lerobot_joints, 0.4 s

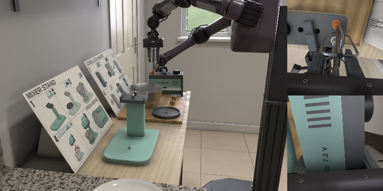R joints 59 22 -93 41 -58 82 92, 480 -35 102, -31 95 1, 3 1 100, 70. L joints 108 -11 -122 56 -70 36 76, 552 -58 210, -4 0 -100, 99 14 -3, 35. Torso joints 839. Base. Camera 138 1543 530, 27 -91 -31, -96 -28 0
{"right_j1.pos": 58.7, "right_j2.pos": 21.6, "right_j3.pos": -93.4, "right_j4.pos": 41.1, "right_j5.pos": -58.3, "right_j6.pos": 82.3, "right_j7.pos": 91.6, "right_grip.pos": 64, "left_j1.pos": 107.6, "left_j2.pos": -11.5, "left_j3.pos": -122.1, "left_j4.pos": 56.0, "left_j5.pos": -69.8, "left_j6.pos": 35.5, "left_j7.pos": 76.3, "left_grip.pos": 32, "t1.pos": 838.9, "forward.pos": 0.0, "left.pos": 0.0, "turn_left.pos": 0.0}

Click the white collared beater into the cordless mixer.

{"right_j1.pos": 58.5, "right_j2.pos": 21.7, "right_j3.pos": -93.2, "right_j4.pos": 41.1, "right_j5.pos": -58.3, "right_j6.pos": 81.9, "right_j7.pos": 91.4, "right_grip.pos": 55, "left_j1.pos": 107.7, "left_j2.pos": -11.7, "left_j3.pos": -122.3, "left_j4.pos": 55.6, "left_j5.pos": -70.0, "left_j6.pos": 35.9, "left_j7.pos": 76.0, "left_grip.pos": 51, "t1.pos": 839.0, "forward.pos": -0.1, "left.pos": -0.1, "turn_left.pos": 0.0}
